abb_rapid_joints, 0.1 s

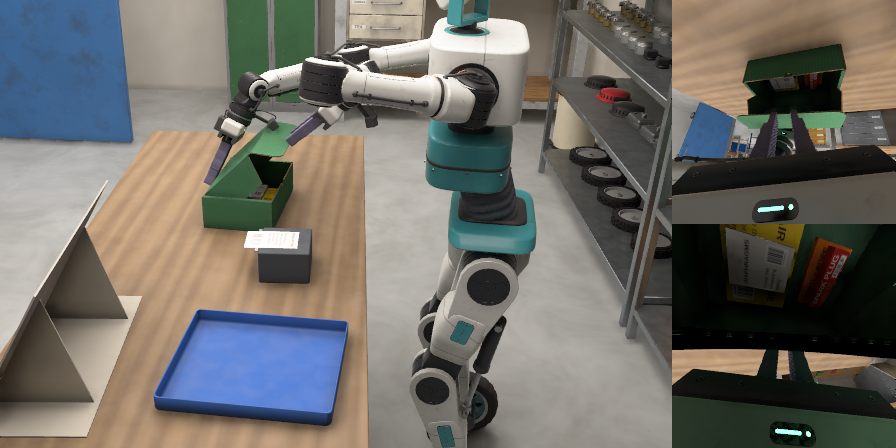R joints 78 2 -83 48 -110 59 43, 677 38 77, 39 26 -88, -13 96 23, 16. L joints 103 29 -104 134 -136 79 111, 459 30 207, 71 -21 -67, 13 98 -17, 24. Torso joints 387. Base. Camera 58 1769 868, 15 -88 -45, -98 -18 2
T_ROB_R: MoveAbsJ [77.7,1.6,-82.7,47.6,-109.9,59.4,42.5], vmax, fine, tool0;
T_ROB_R: g_MoveTo 15.9;
T_ROB_L: MoveAbsJ [103.2,28.6,-104.2,133.8,-135.7,78.7,111.4], vmax, fine, tool0;
T_ROB_L: g_MoveTo 24.0;
Set_torso [386.6];
Set_base [0.0,0.0,0.0];

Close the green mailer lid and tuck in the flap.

T_ROB_R: MoveAbsJ [77.6,1.6,-82.6,47.6,-109.7,59.7,42.4], vmax, fine, tool0;
T_ROB_L: MoveAbsJ [101.7,27.9,-106.8,132.5,-138.6,76.7,112.2], vmax, fine, tool0;
T_ROB_L: g_MoveTo 23.9;
Set_torso [385.5];
Set_base [0.0,-0.1,0.0];
